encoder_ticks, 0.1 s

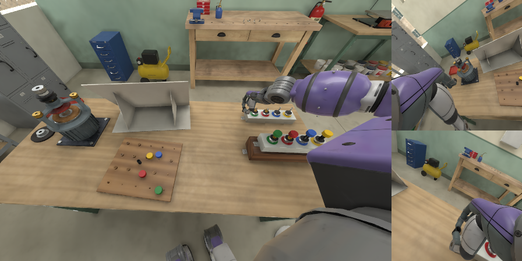R joints 59 84 -59 103 48 -39 68, 477 -438 112, 7 15 -99, 91 -42 0, 3, tips 18 33 107, 19 57 109, 7 44 64, -10 42 58. L joints 81 116 -31 128 106 -69 23, 339 383 429, 0 0 -100, -100 0 0, 96, tips 15 12 123, 21 -106 124, 4 -106 125, -12 -107 122. Torso joints 450. Base. Head -24 53. Camera 146 -30 566, 55 -25 -80, -41 -91 0
2717,3004,1372,3222,2589,1609,2818,3,18,33,107,19,57,109,7,44,64,-10,42,58,2966,3373,1701,3499,3250,1268,2312,96,15,12,123,21,-106,124,4,-106,125,-12,-107,122,450,0,0,2048,1774,2652

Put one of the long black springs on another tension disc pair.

2699,3038,1377,3164,2617,1642,2835,0,18,36,105,20,52,106,7,44,64,-10,41,59,2965,3373,1701,3499,3250,1268,2312,96,15,12,123,21,-106,124,4,-106,125,-12,-107,122,450,0,0,2048,1772,2652
